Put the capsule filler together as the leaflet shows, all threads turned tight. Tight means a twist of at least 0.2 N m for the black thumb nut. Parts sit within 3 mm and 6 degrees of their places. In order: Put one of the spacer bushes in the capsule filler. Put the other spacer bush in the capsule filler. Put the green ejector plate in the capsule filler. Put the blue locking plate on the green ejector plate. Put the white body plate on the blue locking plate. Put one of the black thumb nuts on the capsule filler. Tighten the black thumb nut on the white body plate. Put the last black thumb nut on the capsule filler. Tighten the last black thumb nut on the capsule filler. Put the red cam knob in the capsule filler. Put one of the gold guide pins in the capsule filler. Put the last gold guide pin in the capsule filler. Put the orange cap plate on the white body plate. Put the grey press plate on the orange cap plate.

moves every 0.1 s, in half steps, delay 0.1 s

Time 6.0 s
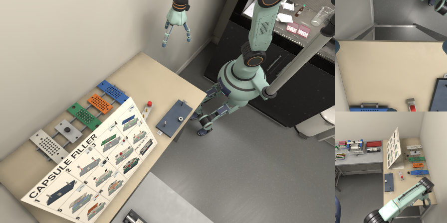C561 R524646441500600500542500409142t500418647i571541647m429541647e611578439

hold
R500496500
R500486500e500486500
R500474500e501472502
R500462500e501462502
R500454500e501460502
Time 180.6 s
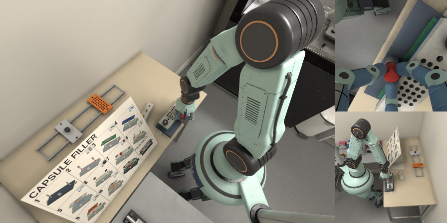C561 R540683345505600497420506560018t500484646i514508647m484510646e550541315

R500490500t500495500i506503500m496503500
R497476500500498500500t500495500i505503499m495502500
R485464504500486500500m498500500
R460460511499464502500
R435464514499444502500
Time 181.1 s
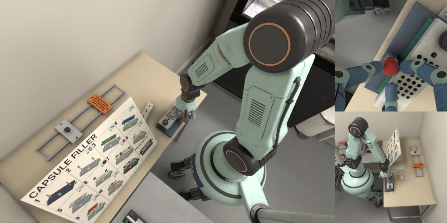C561 R538678345505600497417506556030t500478646i520511646m479512646e553539311

R420476518498430503500
R416486520498422503500
R417492521498422503500
R419498520499422504500
R417504519501422506500
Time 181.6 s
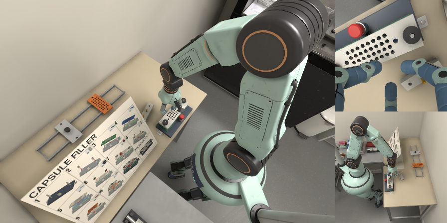C561 R518672350504600498400504495030t500477646i520512646m480511646e548540310

R419516520501424506500
R424534519499428504500
R442546515499442504500
R467546508499466504500
R488536503500488503500
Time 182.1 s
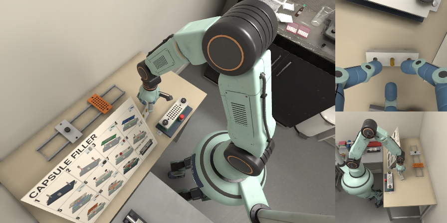C561 R498678355501600500425501434030t500477646i520512646m480511646e535548317

R497518500
hold
hold
R503512500
R503526500
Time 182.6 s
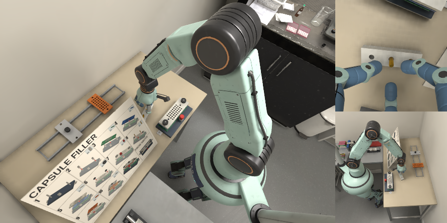C561 R496683356500600500429500430030t500477646i520512646m480511646e532551319

R501532498
R500530500
R500518500
hold
hold
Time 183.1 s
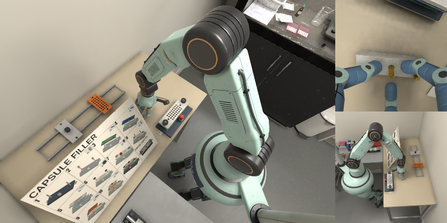C561 R496690356500600500429500430030t500477646i520512646m480511646e529555322

Rt500504500i497498500m504498500
hold
Rt500504500i497498500m504498500
Rt500504500i497498500m504498500
Rt500504500i497498500m504498500
Rt500504500i497498500m504498500
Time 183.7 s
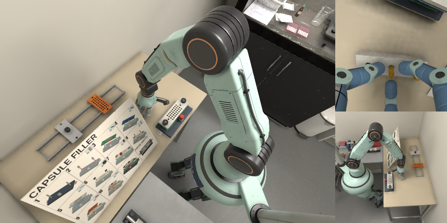C561 R496690356500600500429500430021t500482646i517510646m484509646e529555322

Rt500504500i496498500m504498500
Rt500504500m504498500
Rt500504500i496498500m504497500
Rt500504500i496498500m504497500
Rt500504500i496498500m505497500
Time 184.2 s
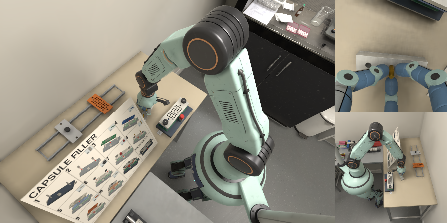C561 R496690356500600500429500430009t500489646i512507646m490506647e529555322

Rt500504500i496498500m505497500
Rt500501499i497498498m504498498
Rt500504497i493496496m507496495
Rt500508495i489494493m511494492
hold
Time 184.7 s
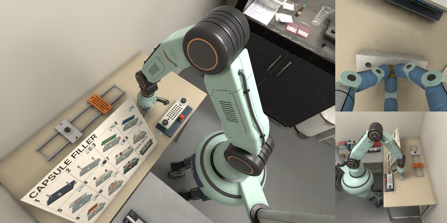C561 R496690356500600500429500430004t500490646i510506647m492504647e529555322

hold
R500494500
R500488500
R500480500
R504474501
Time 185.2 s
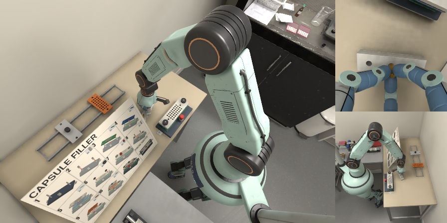C561 R496688356500600500429500430003t500491646i510505646m492504646e529554321

R519466504500508500500
R540462507500520500500
R569462511500540500500
R594462514500558500500
R606464518500570500500
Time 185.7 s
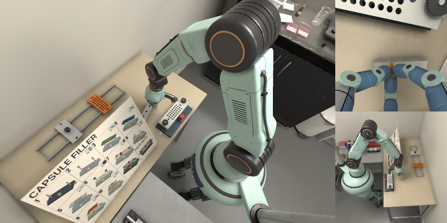C561 R507679357500600500415500447003t500491646i510505646m492504646e538547318

R606468518498572499500
R604474517498568499500
R598484515500560497500
R573504511500540497500
R544520507501520498500
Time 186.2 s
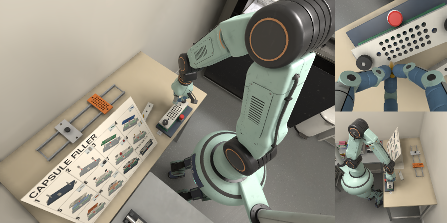C561 R535672362499600500400499505003t500491646i510505646m492504646e554540314

R519516504
R504506501
hold
hold
hold
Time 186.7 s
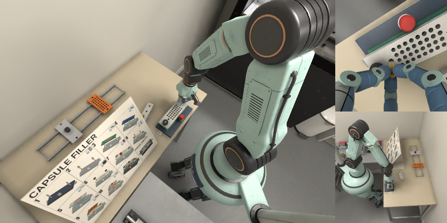C561 R539675362500600500400500510003t500491646i510505646m492504646e555540317

R502504501496500502500
R503508502494500505500
R502510504496500505500
R500508503
R498506499
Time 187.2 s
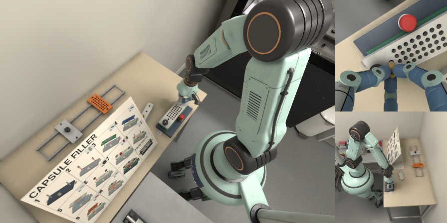C561 R539676363497600497401497510003t500491646i510505646m492504646e555541319

R497504500
R502502501
hold
R503502500
R502502497
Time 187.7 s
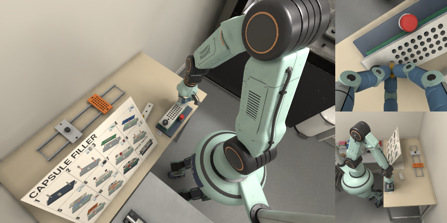C561 R539677363497600497401497510003t500491646i510505646m492504646e554541320

R500502497
R497502498
R497502500
R498502503
R500504503
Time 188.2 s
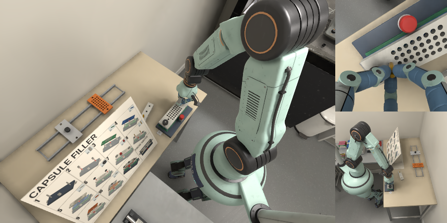C561 R539678363497600497401497510003t500491646i510505646m492504646e554542320

R503508500
R501510498
R500510500i490494494m510496494
R500506500
hold
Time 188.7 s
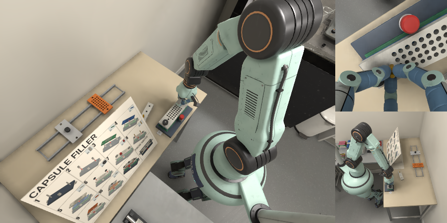C561 R539680363497600497401497510003t500491646i510505646m492504646e553543322

hold
hold
R500500500t500503498i495497497m505498497
R500498500t500499500i499500500m501500500
Rt500498500i502501500m498501500
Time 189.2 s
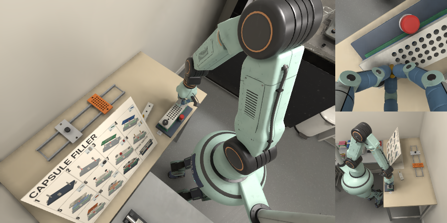C561 R539680363497600497401497510004t500491646i510505646m492504646e553543322

R500494500t500496500i503502500m497502500
R498480499t500491500i508504500m491505500
R490466497500498500500i507504500m492505500
R461470486500488500500i504503500
R430484476501478498500
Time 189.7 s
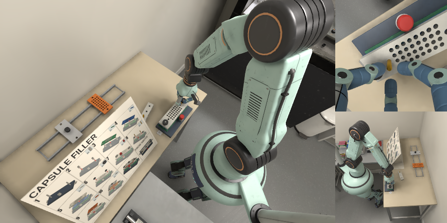C561 R537675362497600498400497508021t500482646i517509646m484509646e555541318

R410500471503470500500
R400512467503464500500
R398520467503460500500
R400526467500460500500
R400528467500464500500
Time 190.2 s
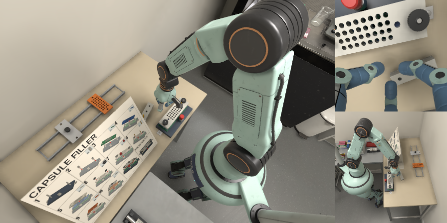C561 R512676354499600499403499476024t500481646i517510646m482510646e545543314

R406528469502470501500
R429526475502480501500
R453522483500490500500
R478514493
hold
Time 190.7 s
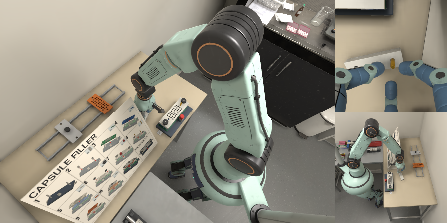C561 R493683347501600500409501458024t500481646i517510646m482510646e531550314

hold
hold
R503512500
R503524500
R502530501
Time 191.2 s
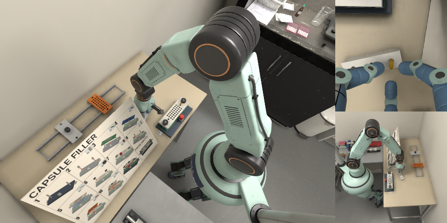C561 R493685347500600500409500458024t500481646i517510646m482510646e530551315

R500526500
R500516500
hold
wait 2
Rt500504500i497498500m504498500
hold
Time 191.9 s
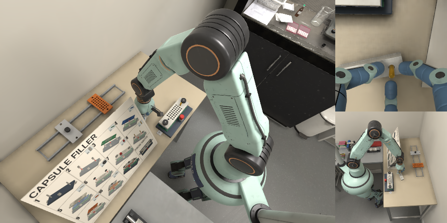C561 R493690347500600500409500458024t500481646i517510646m482510646e527554317

Ri497498500m504498500
Rt500504500i496498500m504498500
Rm504498500
Rt500504500i496498500m504498500
Rt500504500i496498500m504497500
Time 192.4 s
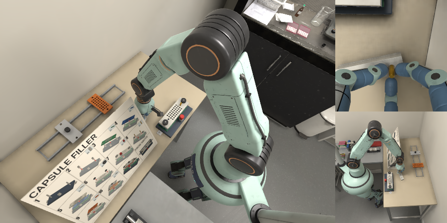C561 R493690347500600500409500458012t500487646i513508646m488507647e527554317

Ri496498500m504497500
Rt500504501i496497500m505497500
Rt500501500i499499499m502499499
Rt500504498i495497497m506497496
Rt500507495i491494494m510494493
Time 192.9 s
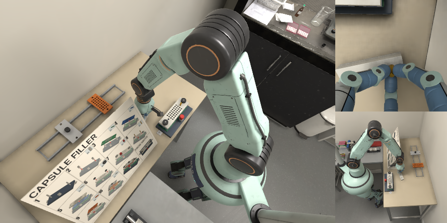C561 R493689347500600500409500458005t500490647i510506647m491505648e527554317

R500498500t500508495i489494493m511494493
R500494500
R501486498
R500476500
R505464504500498500500i490495495
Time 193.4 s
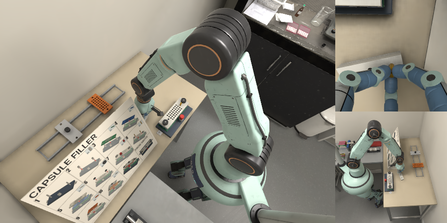C561 R493688347500600500409500458003t500491646i509505646m492504646e528553317

R513452509500492500500
R535448520500482500500
R563454539500470500500
R586462535500462500500
R593468508500460500500
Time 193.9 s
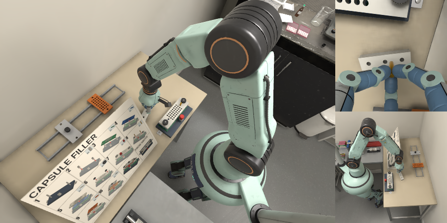C561 R501676352500600500416500446003t500491646i509505646m492504646e538546314

R587476472501460498500
R574484440501462498500
R552500436501472498500
R530520455498484499500
R514526478498492499500
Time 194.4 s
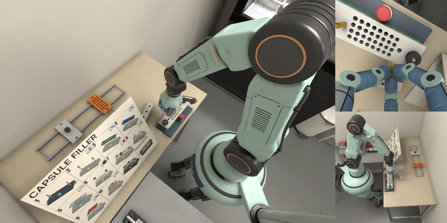C561 R521671344499600501438500421003t500491646i509505646m492504646e552538305

R505516494
hold
hold
hold
R499502502
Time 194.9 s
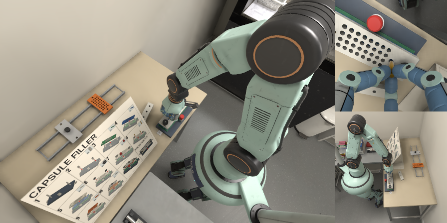C561 R523675341499600500441500419003t500491646i509505646m492504646e551538305

R498504503499500502500
R499506502
R500508500
R500506500
R499504502
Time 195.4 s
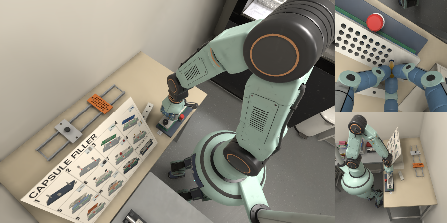C561 R523676342499600499441499419003t500491646i509505646m492504646e550539307

hold
R502502501
hold
R501502498
R500502497
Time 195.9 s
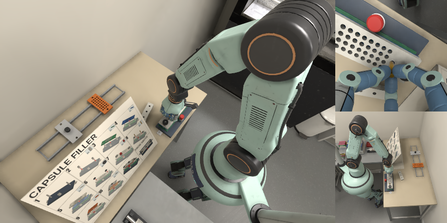C561 R523677342499600499441499419003t500491646i509505646m492504646e550539307

hold
R498502499
R499502502
R499504502i490494494m509494494
R500508500
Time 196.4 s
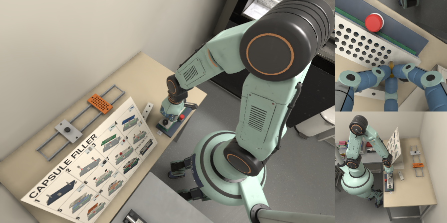C561 R523677342499600499441499419003t500491646i509505646m492504646e549539308

R501510498
R502510501
R500506500
R500502500
hold
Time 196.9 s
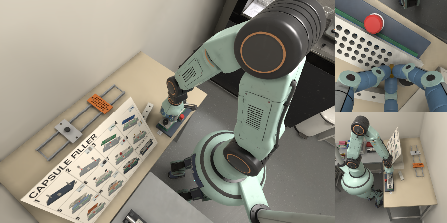C561 R523679342499600499441499419003t500491646i509505646m492504646e548540309

hold
Rt500505497i492496496m507496496
R500498500t500502499i497499499m502498499
Rt500499500i501501500m499501500
R500494500t500497500i503502500m497502500
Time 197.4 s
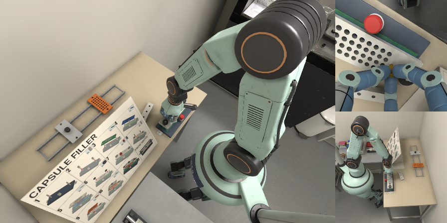C561 R523679342499600499441499419004t500490646i509506646m491504647e548540309

R499478502t500495500i504502500m496502500
R491462506500498500500t500483500i515508500m485509500
R467462521500488500500t500473500i523513500m476514500
R442472539500478500500t500465500i531518500m469518500
R423490551498472499500t500475500i523513500
